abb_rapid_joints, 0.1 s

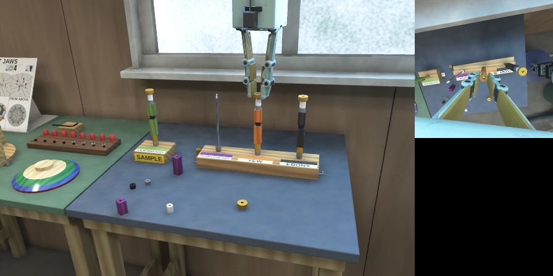R joints 18 30 110 0 40 90, 700 -219 237, 0 0 -100, -95 31 0, 25. Torso joints 156. Base. Camera 562 721 515, 27 -87 -41, -96 -28 -5
MoveAbsJ [18.1,30.0,109.5,0.1,40.3,89.7], vmax, fine, tool0;
g_MoveTo 24.7;
Set_torso [155.7];
Set_base [0.0,0.0,0.0];

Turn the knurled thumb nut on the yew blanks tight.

MoveAbsJ [18.1,29.9,109.7,0.0,40.2,109.5], vmax, fine, tool0;
g_MoveTo 17.3;
Set_base [0.1,0.0,0.0];
